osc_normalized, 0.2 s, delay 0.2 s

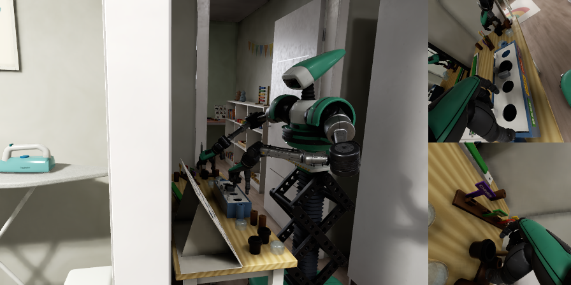R 442 -403 72, -8 -49 -87, 99 -17 0, 46, tips 15 5 124, 15 89 125, 6 44 74, -10 40 66, -21 40 59. L 397 119 118, 1 0 -100, -30 95 0, 52, tips 15 -1 125, 15 -93 126, 6 -43 74, -10 -41 64, -22 -40 58. Base. Camera 826 1310 549, -24 -95 -18, -97 24 3

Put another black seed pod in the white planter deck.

[0.000, 0.000, 0.000, 0.000, 0.000, 0.000, 0.04, 0.000, 0.000, 0.000, 0.000, 0.000, 0.000, 0.000, 0.000, 0.000, 0.000, 0.000, 0.000, 0.000, 0.000, 0.000, -0.007, 0.301, -0.028, 0.004, -0.001, -0.208, -0.09, 0.000, 0.000, 0.000, 0.000, 0.000, 0.000, 0.000, 0.000, 0.000, 0.000, 0.000, 0.000, 0.001, 0.003, 0.007, 0.000, 0.000, 0.000]
